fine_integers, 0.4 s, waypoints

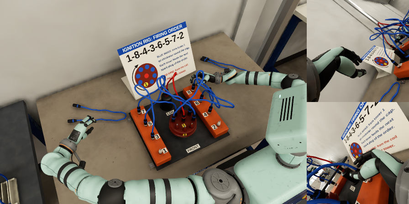R 601 -41 121, -26 96 5, 96 27 -12, 23, tips 13 21 104, 20 57 106, 6 57 105. L 523 513 241, 49 -57 -66, -40 52 -75, 22, tips 13 -22 105, 20 -57 105, 5 -57 105. Base. Camera 4 460 1052, 52 -22 -83, -43 -90 -3
60072,-4105,12094,-10413,-12107,-9372,2271,1258,2146,10444,1972,5670,10584,559,5684,10480,52322,51309,24063,-8652,24642,-11025,2215,1297,-2227,10489,1978,-5697,10544,535,-5708,10541,0,0,0

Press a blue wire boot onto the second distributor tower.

60657,-7240,12099,-10739,-13190,-9181,2271,1242,2119,10422,1967,5659,10586,561,5693,10474,52364,51292,24012,-8654,24653,-11014,2218,1312,-2221,10493,2001,-5667,10586,532,-5719,10517,0,4,-1
